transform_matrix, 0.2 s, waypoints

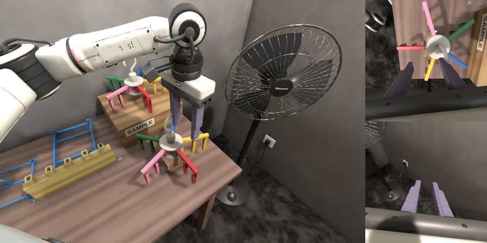R 450 -564 215, 76 -6 -65, -9 -100 0, 28. L 466 120 202, 0 0 -100, 48 88 0, 64. Base. Head 18 44. Camera 148 25 545, 68 22 -69, 31 -95 0
right matrix: 0.643 -0.086 0.761 0.450 -0.057 -0.996 -0.065 -0.564 0.764 -0.001 -0.645 0.215; gripper: 0.028
left matrix: -0.877 0.481 -0.001 0.466 0.481 0.877 -0.003 0.120 -0.001 -0.003 -1.000 0.202; gripper: 0.064
base: 0.000 0.000 0.000
head: 0.316 0.767

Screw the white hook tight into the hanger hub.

right matrix: 0.642 -0.086 0.762 0.450 -0.056 -0.996 -0.065 -0.563 0.764 -0.001 -0.645 0.216
left matrix: -0.808 0.589 0.008 0.457 0.589 0.808 -0.001 0.149 -0.007 0.004 -1.000 0.202
head: 0.313 0.767
